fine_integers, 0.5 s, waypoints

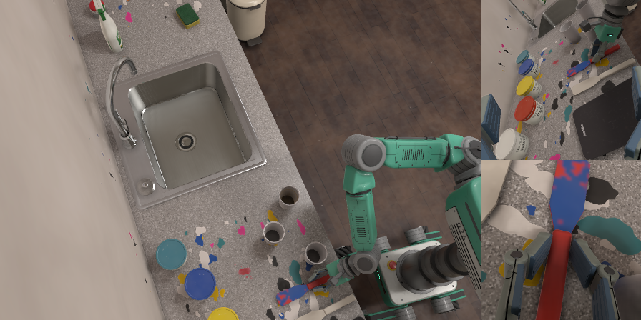R 563 -38 930, 72 12 -68, 17 -99 0, 21. L 497 278 1187, 30 -91 -28, -89 -17 -42, 116. Base. Camera 837 32 2503, -8 -34 -94, -97 24 0
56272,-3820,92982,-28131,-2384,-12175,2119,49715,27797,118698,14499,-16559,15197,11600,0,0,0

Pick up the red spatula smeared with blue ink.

56201,-3939,94882,-28118,-2366,-12188,33,49703,27787,118710,14500,-16576,15200,11600,-1,1,0
